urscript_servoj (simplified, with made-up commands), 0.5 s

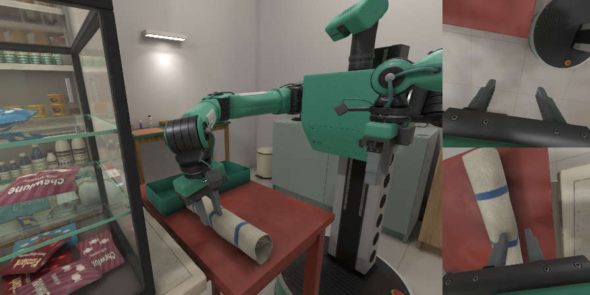R joints 89 9 -93 59 -80 95 -42, 679 -23 60, -22 0 -97, 97 4 -22, 29. L joints 117 54 -105 140 105 -82 -4, 367 198 151, 1 -1 -100, -100 -5 -1, 70. Torso joints 524. Camera 909 358 347, -55 -79 -26, -81 58 -3
right: servoj([1.5486, 0.1606, -1.6171, 1.0277, -1.3908, 1.6559, -0.7417])
right: rq_move(188)
left: servoj([2.0341, 0.9369, -1.8342, 2.4380, 1.8251, -1.4342, -0.0695])
left: rq_move(93)
set_torso([0.524])

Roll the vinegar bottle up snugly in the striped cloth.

right: servoj([1.5714, 0.1806, -1.6079, 1.0773, -1.3875, 1.6652, -0.7105])
left: servoj([2.0364, 0.9372, -1.8324, 2.4410, 1.8272, -1.4348, -0.0668])
